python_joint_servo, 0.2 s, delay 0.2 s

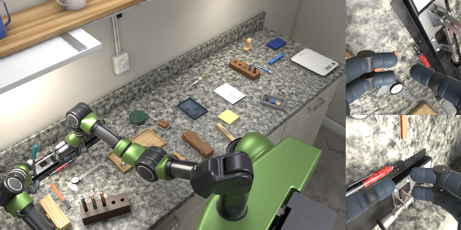R joints -5 60 52 6 -104 -71, 802 -56 68, 22 71 -67, 8 67 74, 16, tips 0 -18 130, 12 16 130, -12 16 131. L joints -2 47 74 48 -71 140, 799 69 90, 26 -39 -88, 59 -66 46, 14, tips 0 16 129, 12 -15 131, -12 -15 131. Torso joints 509. Base. Camera -104 412 1206, 42 -58 -70, -81 -58 -1
right.servo_j([-0.080, 1.041, 0.902, 0.104, -1.809, -1.245])
right.gripper.move(0.016)
right.move_thumb(0.000, -0.018, 0.130)
right.move_index(0.012, 0.016, 0.130)
right.move_middle(-0.012, 0.016, 0.131)
left.servo_j([-0.030, 0.823, 1.288, 0.837, -1.241, 2.438])
left.gripper.move(0.014)
left.move_thumb(0.000, 0.016, 0.129)
left.move_index(0.012, -0.015, 0.131)
left.move_middle(-0.012, -0.015, 0.131)
torso.move(0.509)
base.move(0.000, 0.000, 0.000)

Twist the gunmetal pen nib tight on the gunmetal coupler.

right.servo_j([-0.124, 1.041, 0.935, -0.070, -1.721, -1.561])
right.move_middle(-0.012, 0.016, 0.130)
left.servo_j([-0.030, 0.823, 1.288, 0.837, -1.242, 2.438])
left.move_thumb(0.000, 0.015, 0.129)
